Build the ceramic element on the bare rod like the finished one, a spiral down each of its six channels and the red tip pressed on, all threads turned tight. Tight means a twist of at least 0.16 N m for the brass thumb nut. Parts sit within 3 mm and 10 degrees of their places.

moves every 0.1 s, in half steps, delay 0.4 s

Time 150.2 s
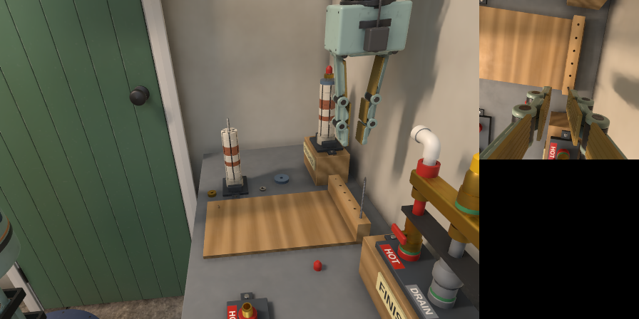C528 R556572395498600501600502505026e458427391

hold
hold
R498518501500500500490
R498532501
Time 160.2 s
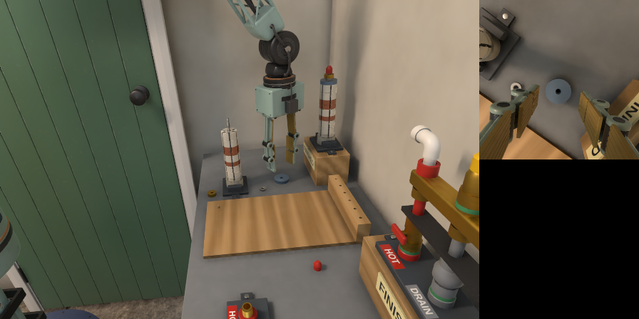C528 R523616464500600500584500554064e455439438

R498536500
R500526500
R500512500
hold
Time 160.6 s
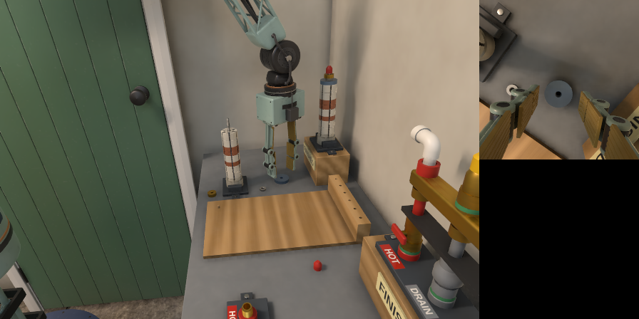C528 R523624464499600500584501554064e458446439

hold
R500500500500500500478
hold
hold
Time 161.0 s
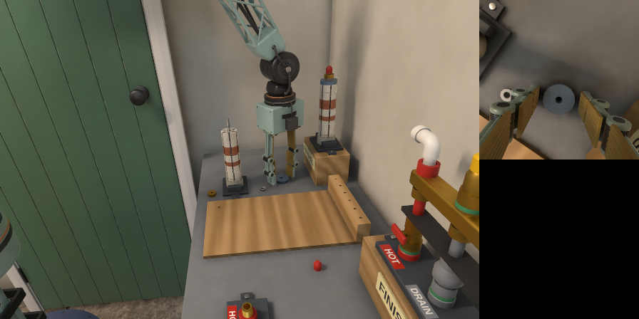C528 R523629464500600500584500554064e459448439

hold
hold
hold
hold
